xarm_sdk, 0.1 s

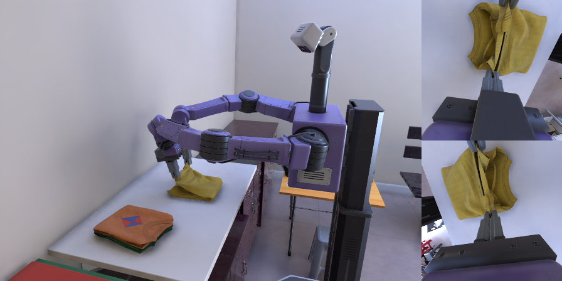R 570 -13 97, -22 20 -96, 97 -1 -22, 4. L 571 126 97, -23 -12 -97, -97 0 24, 4. Base. Camera 99 1202 610, 28 -91 -30, -96 -29 0
right.set_servo_cartesian([570.2, -12.9, 97.2, -166.8, -10.9, 86.9])
right.set_gripper_position(32)
left.set_servo_cartesian([571.2, 126.2, 96.7, 166.3, -6.4, -88.5])
left.set_gripper_position(36)
base.move(0.0, 0.0, 0.0)

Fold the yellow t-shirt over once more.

right.set_servo_cartesian([584.1, -12.3, 73.0, -166.4, -10.6, 87.0])
right.set_gripper_position(21)
left.set_servo_cartesian([584.0, 126.4, 72.5, 166.4, -6.4, -88.4])
left.set_gripper_position(14)
base.move(-0.2, 0.0, 0.0)
